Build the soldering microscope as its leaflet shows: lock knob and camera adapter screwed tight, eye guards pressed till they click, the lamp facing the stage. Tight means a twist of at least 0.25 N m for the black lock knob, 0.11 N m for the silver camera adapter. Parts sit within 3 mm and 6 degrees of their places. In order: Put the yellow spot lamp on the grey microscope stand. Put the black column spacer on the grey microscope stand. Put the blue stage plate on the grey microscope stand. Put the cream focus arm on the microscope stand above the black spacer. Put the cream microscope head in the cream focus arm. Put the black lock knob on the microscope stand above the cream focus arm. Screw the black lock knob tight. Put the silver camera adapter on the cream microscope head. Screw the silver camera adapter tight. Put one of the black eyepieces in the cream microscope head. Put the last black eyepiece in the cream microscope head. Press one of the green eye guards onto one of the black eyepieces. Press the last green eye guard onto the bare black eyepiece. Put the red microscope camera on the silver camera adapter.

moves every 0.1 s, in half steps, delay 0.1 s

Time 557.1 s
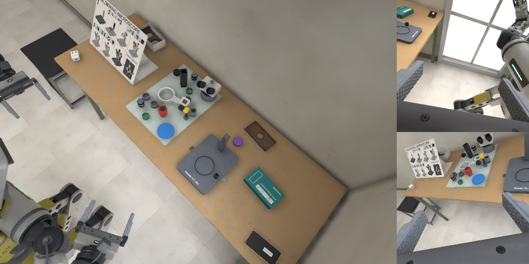C564 R451699278514543589594524474110e416724183 L363707367566535434431494428110e285744385

hold
R500496500 L500498500
R500490500e500490500 L500490500e500490500
R500480500e500478500 L500478500e500478500
R500470500e500468500 L500468500e500468500
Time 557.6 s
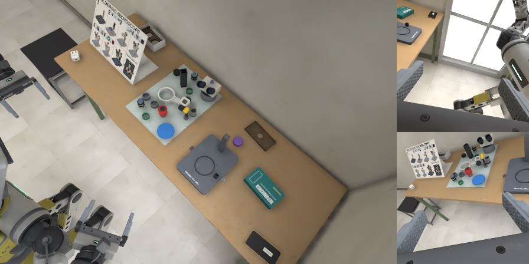C564 R451696278514543589594524474110e416721183 L363704367566535434431494428110e285741385

R500460500e500460500 L500462500e500462500
R500452500e502454502 L500452500e502454502
R500450500e502454502 L500450500e504454501
R500456500e502458502 L500456500e502458502
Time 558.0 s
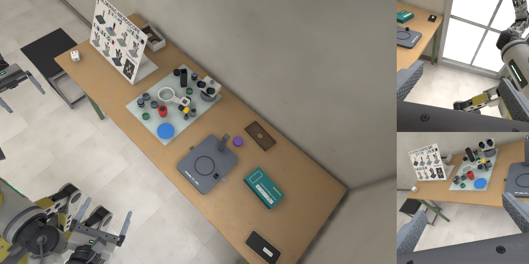C564 R451686277514543589594524474110e417712183 L363694367566535434431494428110e286732385

R500464500e500464500 L500464500e500464500
R500464500e500464500 L500464500e500464500
R500464500e500464500 L500464500e500462500
R500464500e500464500 L500464500e500464500
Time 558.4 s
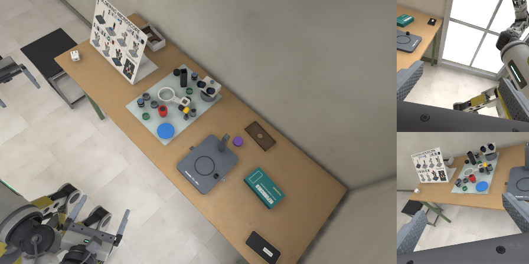C564 R451678278514543589594524474110e417703183 L363686367566535434431494428110e286724385

R500464500e500464500 L500464500e500464500
R500464500e500464500 L500464500e500464500
R500464500e500464500 L500464500e500464500
R500466500e500464500 L500464500e500464500
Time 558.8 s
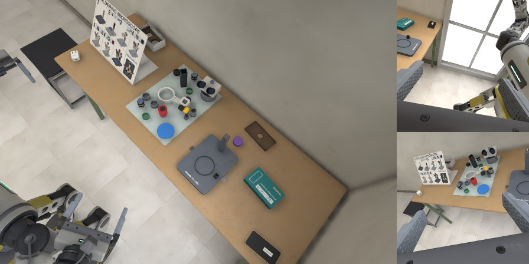C564 R451670278514543589594524474110e417697183 L363679367566535434431494428110e286718385

R500462500e500462500 L500462500e500462500
R500462500e500462500 L500464500e498462500
R500466500e500464500 L500466500e498464500
R500464500e500464500 L500464500e500464500
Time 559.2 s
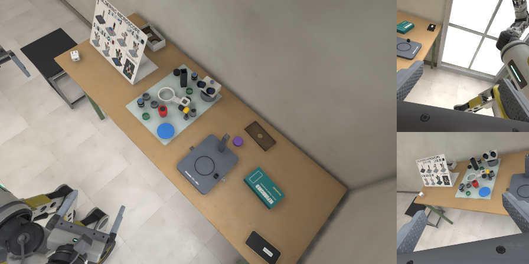C564 R451661278514543589594524474110e417687183 L363670367566535434431494428110e286707385

R500464500e500464500 L500464500e500464500
R500462500e500462500 L500462500e500464500
R500462500e500462500 L500462500e500462500
R500464500e500464500 L500464500e500462500
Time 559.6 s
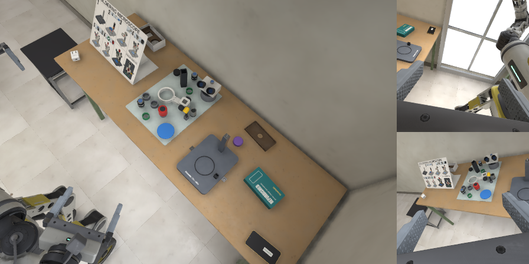C564 R451653278514543589594524474110e417679183 L363661367566535434431494428110e286699385

R500464500e500464500 L500464500e500464500
R500468500e498466498 L500468500e498466498
R500476500e495472497 L500476500e493470497
R500486500e495484497 L500486500
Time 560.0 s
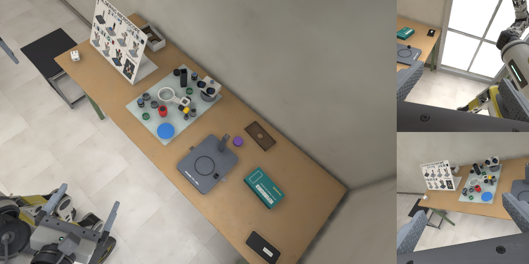C564 R451646278514543589594524474110e416671183 L363655367566535434431494428110e285692385

L500496500
hold
hold
hold
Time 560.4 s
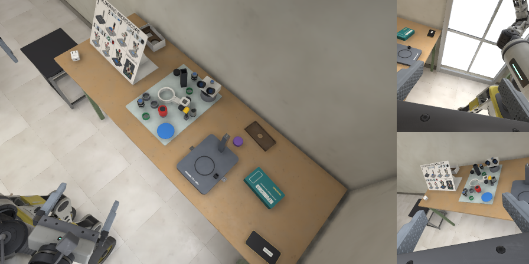C564 R451646278514543589594524474110e416671183 L363654367566535434431494428110e285691385

hold
R500500500 B501500497
B503500490
B505500482
B507500475
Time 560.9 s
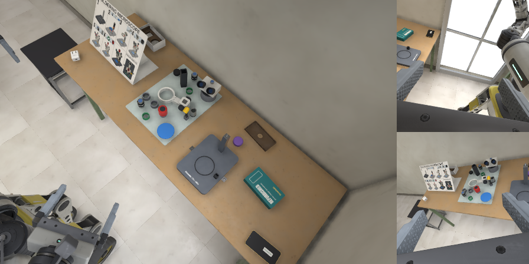C564 R451646276516543589593524472110e415671182 L365654367565535433430494429110e286691386

B509500468
R500500498 L502500500 B511499461
B512499455
B514499449
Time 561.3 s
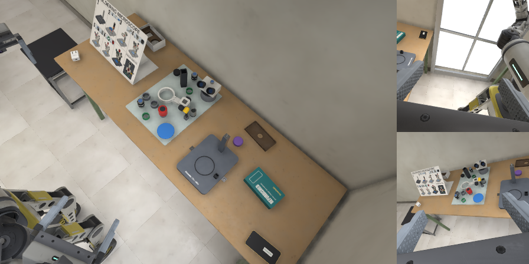C564 R454646266527543586589524460110e405671178 L380654367556535425421494438110e305691397

B516500443
B517499438
R502500500 B518499433
L502498498 B519499429
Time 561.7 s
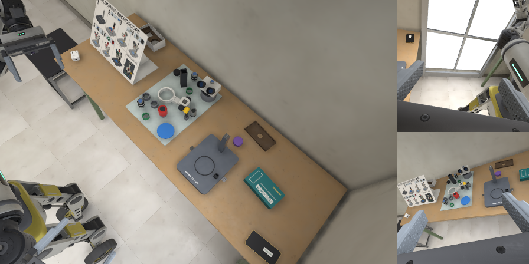C564 R455646253541543581581524446110e395671174 L398654365543535417412494452110e326691405

B521499425
B522498423
B522498421
B522498419
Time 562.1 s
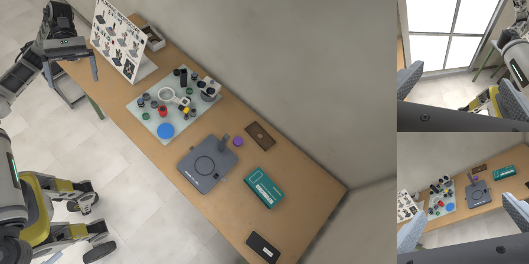C564 R453646235558543569566524429110e377671172 L424654357523535409404494474110e362691412

B522498418
L500500500 B522498418
R500500500 B522499418
B522499420
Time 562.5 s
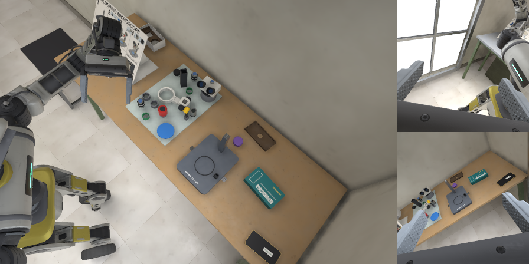C564 R445646213575543550544524413110e352671176 L452654339496535406400494502110e413691409

B522498422
B521498424
B520499427
B519499432
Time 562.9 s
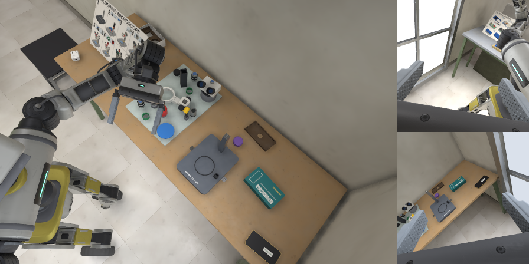C564 R434646198585543531522524405110e335671183 L470654318474535410403494525110e448691396

B517499437
B516499441
B515499446
B513499452
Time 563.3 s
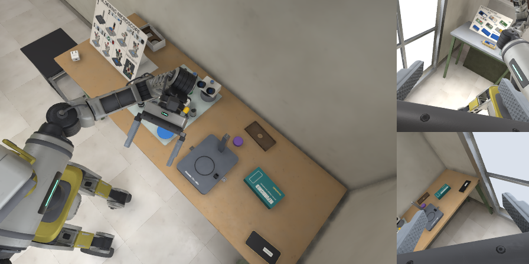C564 R425646189589543516506524403110e325671190 L480654302460535415409494541110e468691384

L500500502 B511500459
R500500500 B509500466
B508500473
R502500502 B506500480
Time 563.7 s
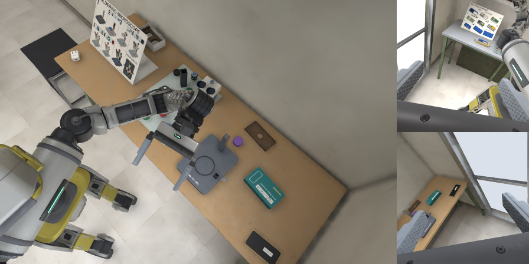C564 R416646183590543505494524403110e317671198 L485654288449535421415494552110e487691368

B503500487
L498500502
B502500503
L500500502 B505500512
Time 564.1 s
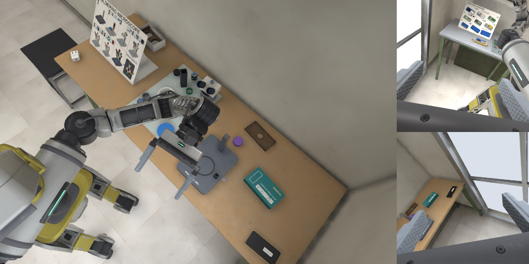C564 R415646183590543503492524403110e316671199 L486654286448535422416494554110e489691366

B508500521
R504500499 B511500530
B514501538
B517501546
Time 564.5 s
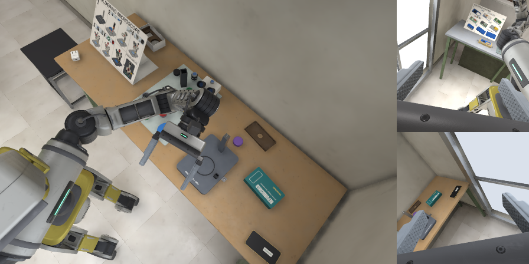C564 R429646184590543511500524403110e328671191 L490654293455535418411494546110e486691373

L502500502 B520501553
R502500500 B523501559
R502500500 B525501565
R502500502 B526502570
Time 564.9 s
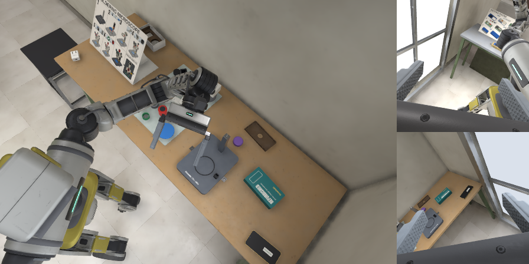C564 R457646190586543527518524404110e356671179 L498654308470535411405494529110e479691386

B527502574
B529502577
B530502580
B530502581
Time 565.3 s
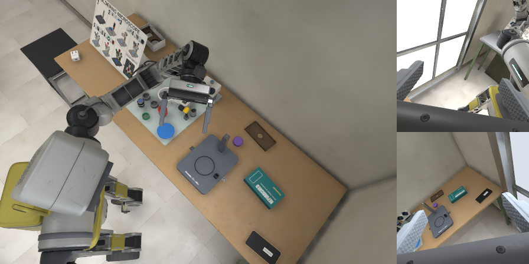C564 R491646205577543546540524411110e396671171 L502654330492535407400494506110e466691402

L498500502 B529502580
B529502578
B529502576
B528502574
